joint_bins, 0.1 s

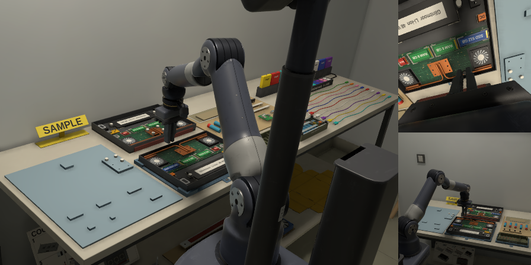R joints 22 51 62 0 66 -22, 584 -209 94, 1 0 -100, -1 100 0, 10. Torso joints 492. Base. Camera -409 768 809, 59 -67 -44, -71 -70 10

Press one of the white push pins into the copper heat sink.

134 129 127 128 128 122 14 128 128 128 128
